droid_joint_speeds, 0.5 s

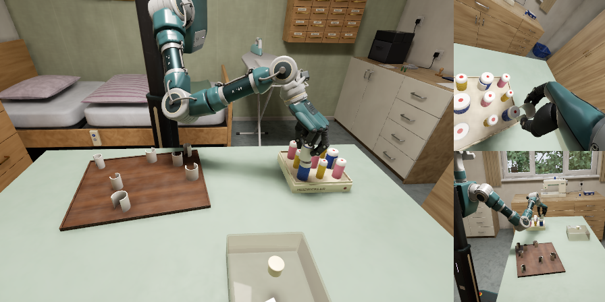R joints 21 36 1 96 20 -85 26, 570 -401 150, -1 0 -100, 89 -45 -1, 28, tips 15 26 124, 24 69 126, 6 69 125, -10 43 56, -22 42 51. Torso joints 764. Base. Camera 473 -997 487, -19 82 -54, 97 24 3

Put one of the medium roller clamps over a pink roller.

[0.58, -0.26, -0.32, -0.69, -0.22, 0.18, -0.02, 0.87, 0.000, 0.000, 0.000, 0.000, 0.000, 0.000, 0.000, 0.000, 0.000, 0.000, 0.000, 0.000, 0.000, 0.000, 0.000, 0.000, 0.000, 0.000, 0.000]
